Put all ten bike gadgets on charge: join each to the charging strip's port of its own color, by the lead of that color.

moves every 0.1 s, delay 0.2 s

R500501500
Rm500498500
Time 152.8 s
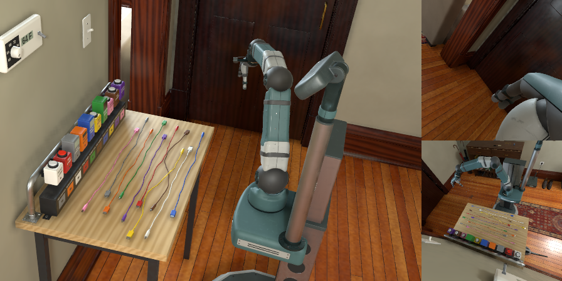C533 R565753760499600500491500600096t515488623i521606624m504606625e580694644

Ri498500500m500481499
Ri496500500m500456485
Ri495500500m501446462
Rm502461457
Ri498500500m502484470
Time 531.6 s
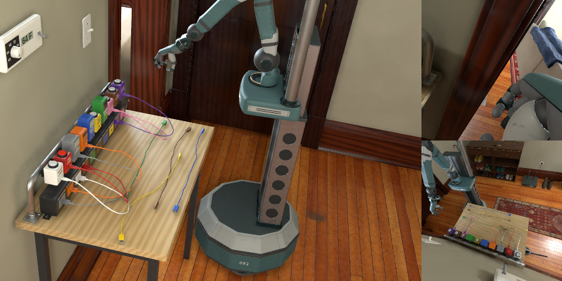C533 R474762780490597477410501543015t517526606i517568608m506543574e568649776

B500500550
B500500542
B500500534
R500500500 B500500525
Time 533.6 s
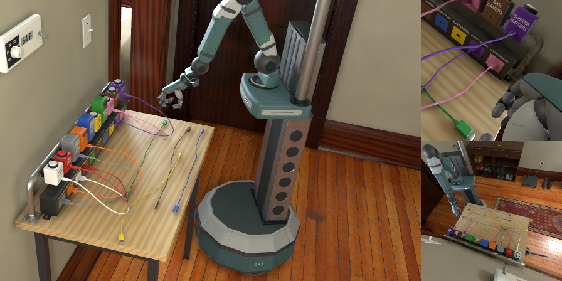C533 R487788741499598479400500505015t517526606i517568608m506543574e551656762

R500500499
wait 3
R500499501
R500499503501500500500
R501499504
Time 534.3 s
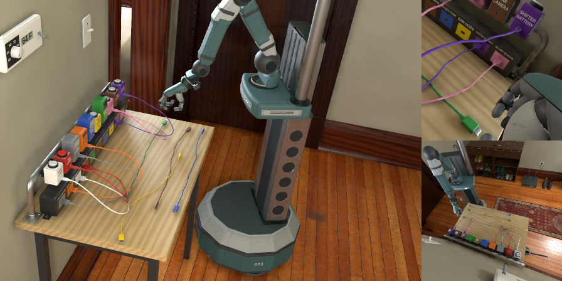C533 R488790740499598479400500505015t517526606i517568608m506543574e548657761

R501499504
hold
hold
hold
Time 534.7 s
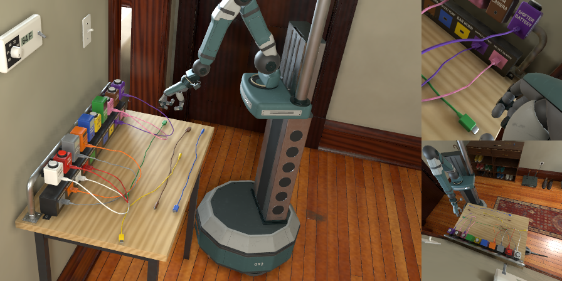C533 R488790741499598480400500505015t517526606i517568608m506543574e549657761

R497504498
R493509494499500500500
R487517489498501500500
R485523486497501500500
R488525489497501500500
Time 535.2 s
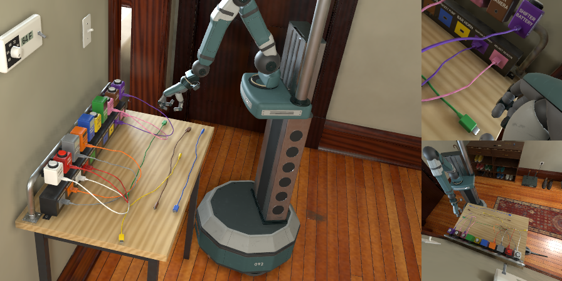C533 R487791740499598479400500505015t517526606i517568608m506543574e547658760

R493524494
R497518498
R500514499
R500509500
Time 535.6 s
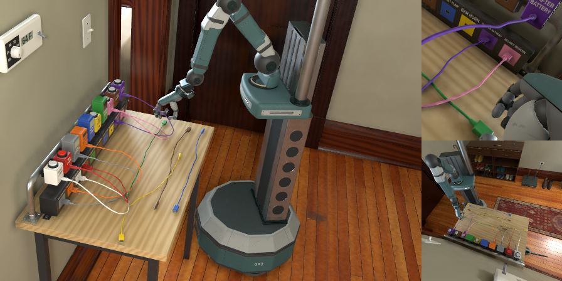C533 R482801736499597476400501506015t517526606i517568608m506543574e536666757

R500506500
R500503501
hold
hold
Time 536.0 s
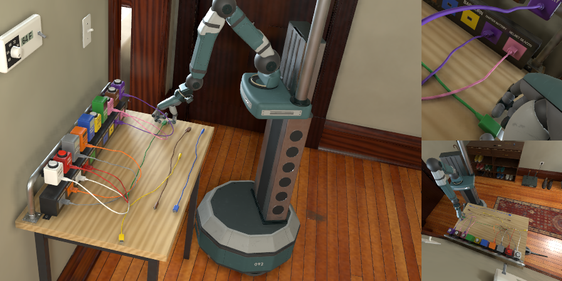C533 R482805736499597476400501506015t517526606i517568608m506543574e533669756

hold
Rt501504500i501495500
hold
Ri500495500
Rt500502500
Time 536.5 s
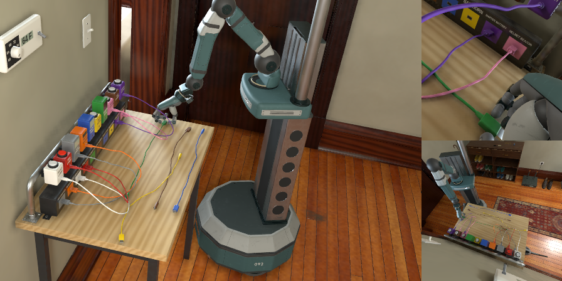C533 R482805736499597476400501506011t517528606i518566608m506543574e532670756

Rt500502500
Rt500501500i501497499
Rt500504498i501493497m500500497
Ri501494498
Rt500503499i500496499m500500497
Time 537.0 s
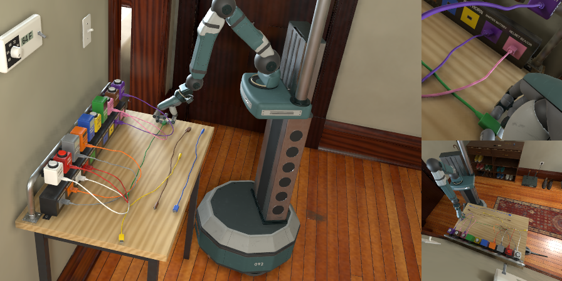C533 R482805736499597476400501506007t518531606i518562607m506543574e532670756

Rt500502500i500497500m500500497
R500500500501498500500t500501500i500498500m500500497
R500500501503496500500m500500497
R499500502507491500500t500500499m500501498
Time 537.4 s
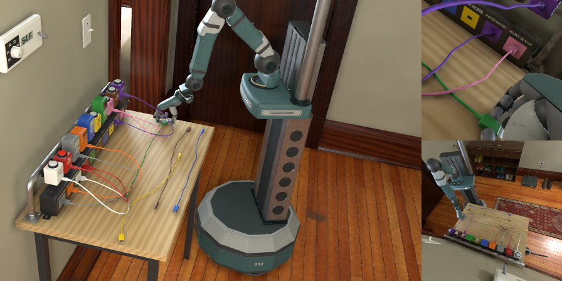C533 R482805736499597476400501506005t518532606i518560607m506543570e532670756

R499500504512485500500m500501500
R499500505517479501500
R500500506519475502500i500499499m500500502
R500500506520473504500t500499500
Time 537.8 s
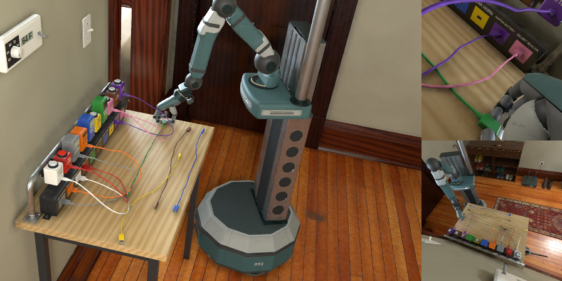C533 R482805737501599486400500494006t518531606i518560608m506544567e533669756

R500500507520472506500i500499500m500500502
R500500507520473509500m500500502
R500501507519473511500t500501500
R500501508519475514500t500502500m500499500
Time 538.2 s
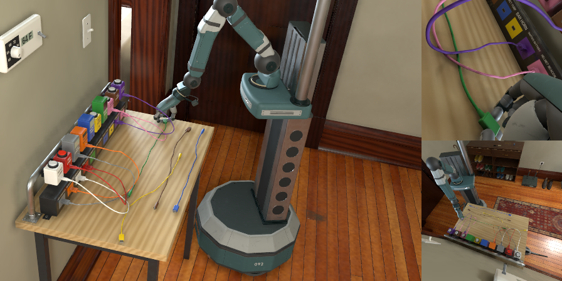C533 R481805741495599513409500458007t518530606i518561607m506544569e534668756

R500501509519476516500m500500499
R501502509519479518500
R501502509517482518500
R501502507513487516500t500499500m500500501
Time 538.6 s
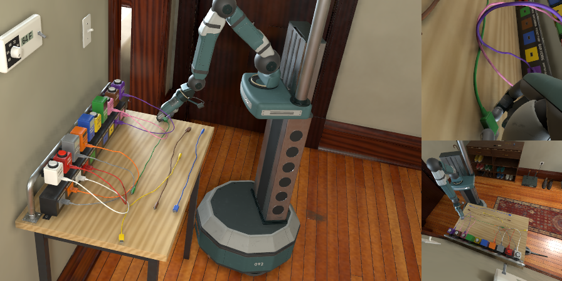C533 R480804744467589532430500428006t518531606i518561607m506543570e532670755

R500503506509492511500
R500503504505496507500
Rm500500501
hold
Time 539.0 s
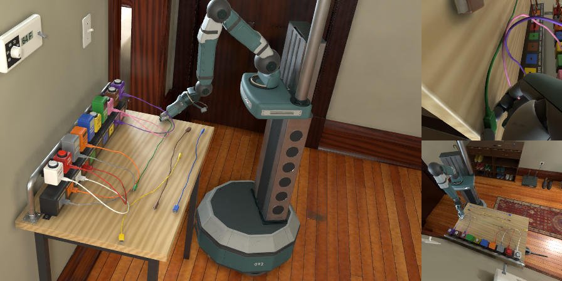C533 R479804747442572538446501416006t518531606i518561607m506543570e527675754

R500502501
Rt500501500
Rt501503499i501496499
Rt501507497i502492497m500500498
Rt501510496i502489495m500500497
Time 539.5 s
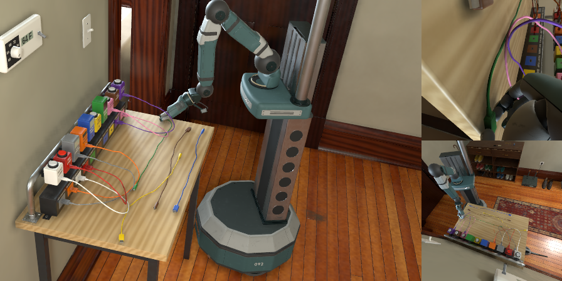C533 R479804747439570538447501415006t518531606i518561607m506543571e527676754

Rm500500497
R501499501t501510496m500500497
R502494503500501498500i502489495m500500497
R505489507500502494500t501508496i502491496m500500497
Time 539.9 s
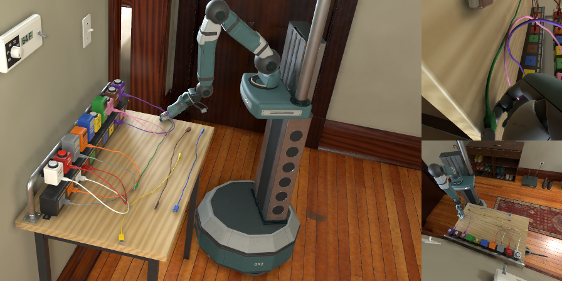C533 R479804747439570538447501415005t518532606i518560607m506543568e527676754

R511487512501504488500t500505497i501494497m500500497
R516486518501506482500m500501498
R520485522502507478500t501506497
R525484524502508476500t500507496i501492496m500501499
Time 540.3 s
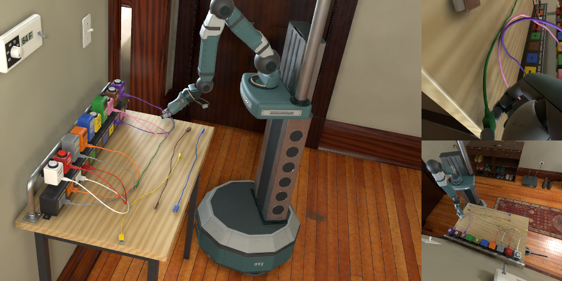C533 R481801750447574541445506417005t518532607i519560608m506544564e532669757

R531484525501509475500t501508496
R537484525501509474500t501509495i502490495
R541484523501509474500t501510495
R538484509501504478500
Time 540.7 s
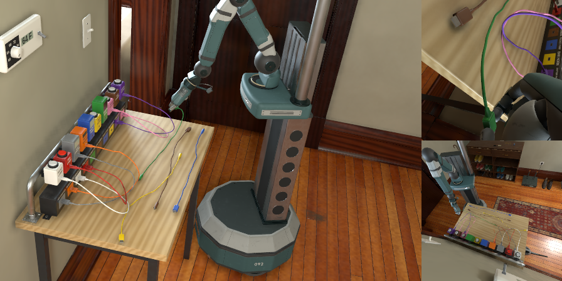C533 R492795760477585547442527423005t518532607i518560608m506545563e547658763

R529484485501496484500
R521484462501487490500
R516485449501482495500
R513485444500480500500
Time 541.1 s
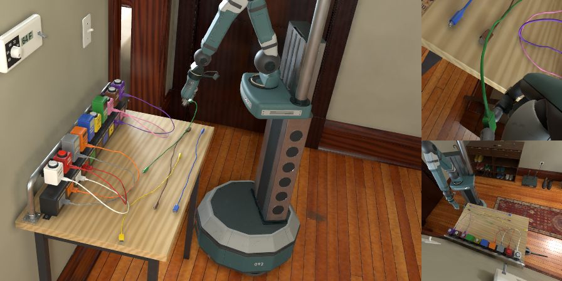C533 R508788763504586550449545427005t518532607i518560608m506545563e559652766

R510484441499480503500
R505480440497482505500
R497474441495484508500
R490470442493486511500
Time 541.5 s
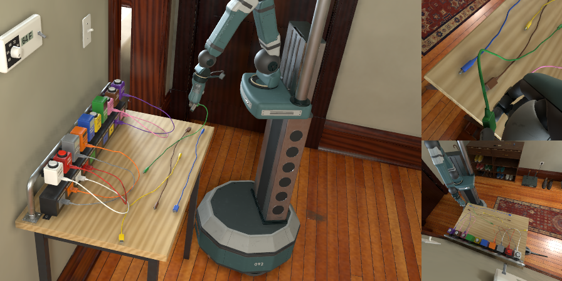C533 R514782743493586551471547416005t518532607i518560608m506545563e568649761

R486468443492487513500
R483467443491489514500
R482467444490490514500
R478472445490492513500
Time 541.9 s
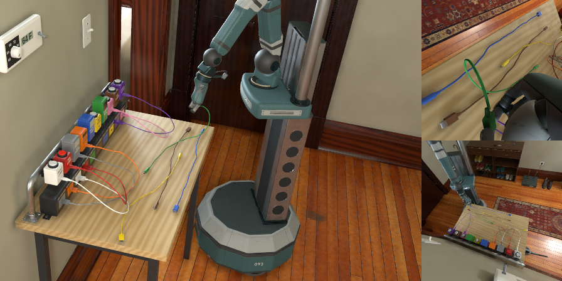C533 R510770720471587540484537409005t518532607i518560608m506545563e575648760

R472478446490494512500
R465488448491496510500
R459496453492497509500
R455505457493499509500
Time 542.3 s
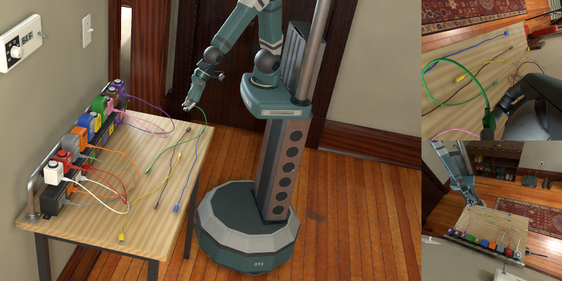C533 R501759698453585524489522403005t518532607i518560608m506545563e575648758

R452511461494500508500
R450515463495500507500
R449516464495501507500
R451519467495501506500
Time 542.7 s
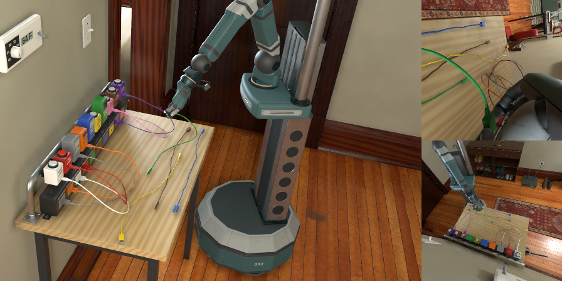C533 R483759680443581516489512401005t518532607i518560608m506545563e562654746

R453524470496500506500
R457531475497500506500
R461537480498500506500
R466540484498500505500
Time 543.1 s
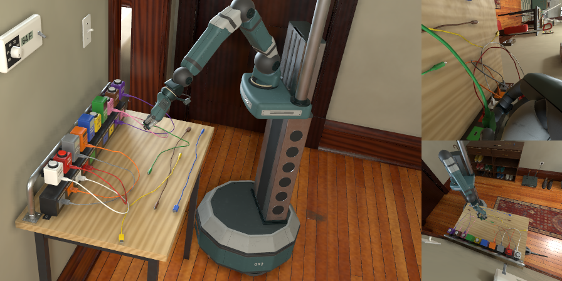C533 R463767666437577512488505401005t518532607i518560608m506545563e548666734

R469541486499499505500
R470539484499499505500
R470533480500498505500
R470527478500498505500
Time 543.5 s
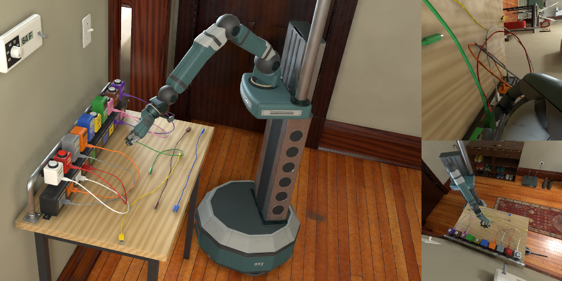C533 R449782659433573510488503401005t518532607i518560608m506545563e536682725

R470521479500498504500
R471516484500499503500
R471512491500501502500
R475509497
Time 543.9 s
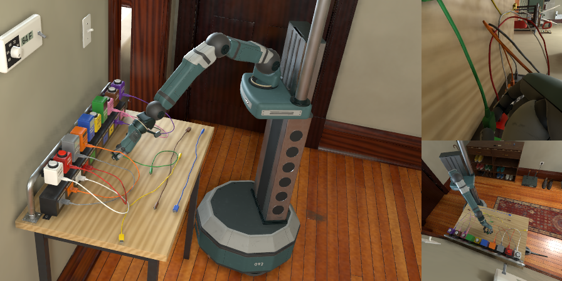C533 R436793650429569509490503401005t518532607i518560608m506545563e528700719

R481507499499501501500
R488504500499501501500
hold
R499500500
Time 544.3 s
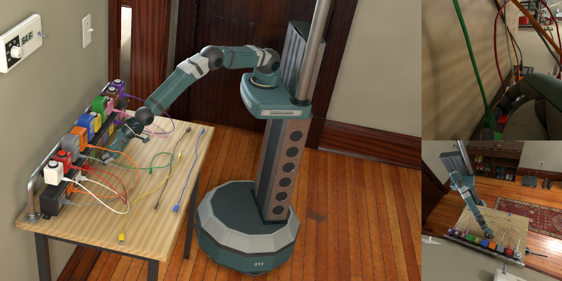C533 R426797648428568510488503401005t518532607i518560608m506545563e524712718

Rt500511494
hold
hold
R497499501499502498500
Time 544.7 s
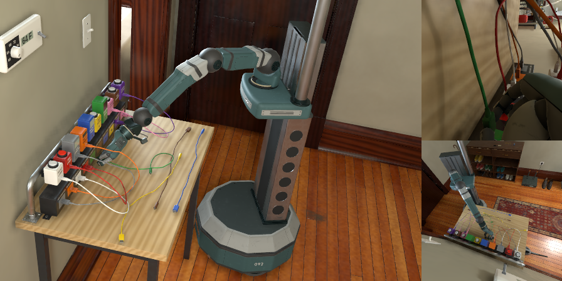C533 R425797648427568510488502401005t518532607i518560608m506545563e524714718

R493498502499503496500
R491498502499503496500
R492499502499502498500
R494499502
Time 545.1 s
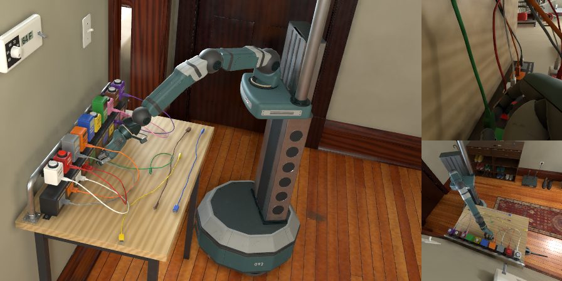C533 R423797648429570511486502401005t518532607i518560608m506545563e523715719

R495498502
R497499502500500501500
hold
hold
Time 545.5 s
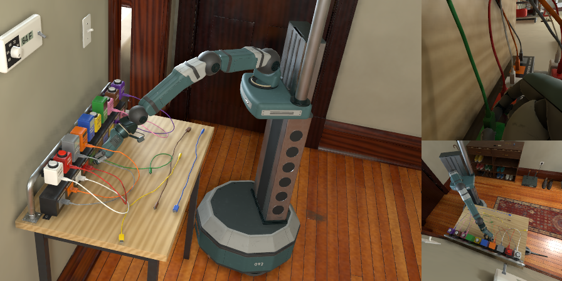C533 R421797648431571512484501401005t518532607i518560608m506545563e522718719

hold
hold
R499499500
hold
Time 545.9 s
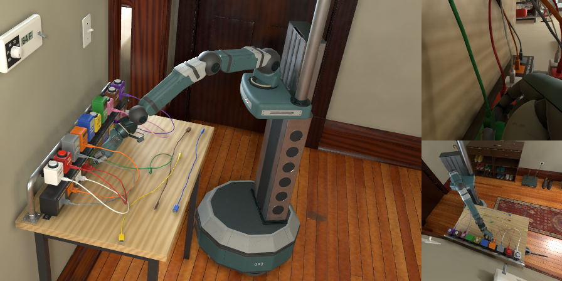C533 R421797649430571512484501401005t518532606i518560608m506545563e522717719

hold
Rt500509495i501491496
Rt500508495
Ri501492496
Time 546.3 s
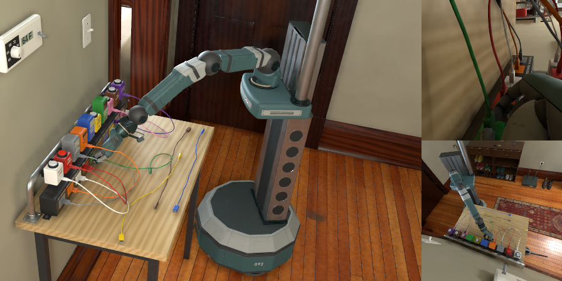C533 R421796649430571512484501401005t518532606i518560608m506545563e522717719

Rt500507496
Ri501492497
hold
Rt501509495i502491496m500500501
Rt501516491i503484491
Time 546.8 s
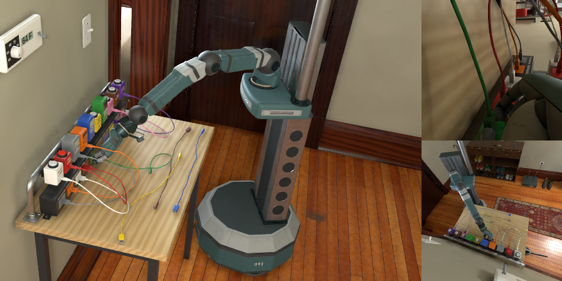C533 R421796649430571512484501401005t518532606i518560608m506545563e522717719

Rt502523485i505478484
Ri504477484
Rt503524484i504476483
Rm500500499
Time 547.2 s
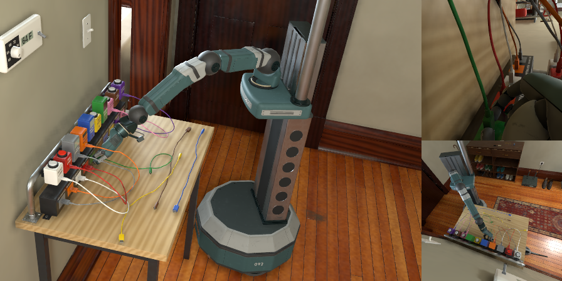C533 R421796649430571512484501401005t518533606i520560608m506545563e522717719

hold
hold
hold
R497500501
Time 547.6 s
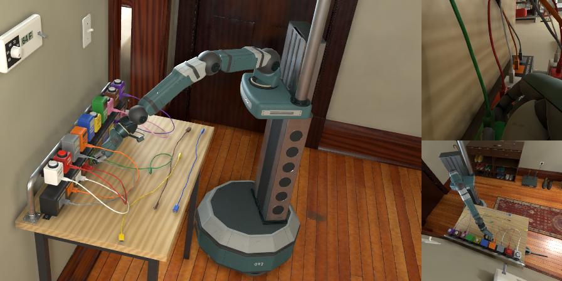C533 R421796649430571512484501401005t518533607i518560609m506545563e522717719

R496500501
R495501502500501500500
R494501502
hold
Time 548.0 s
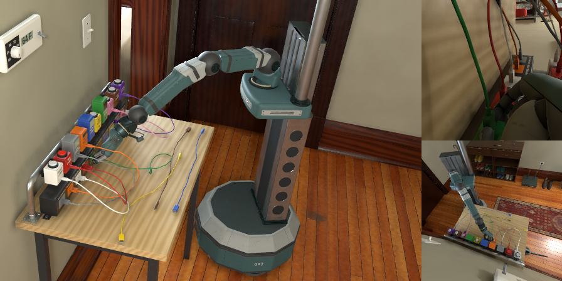C533 R420796649430571512484501401005t519533607i518560609m506545563e522718719

hold
R494502502
R493502503
R492502503500501500500
